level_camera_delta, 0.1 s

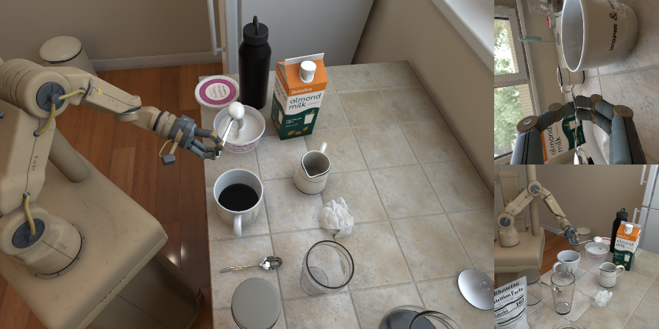R -52 574 410, 90 38 -23, -37 93 7, 0, tips 0 -7 108, 10 4 109, -10 4 109. Camera 680, 1 84 54, 100 -1 0

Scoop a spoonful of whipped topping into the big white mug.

R500500500500500500500t500516486i500489493m500486489
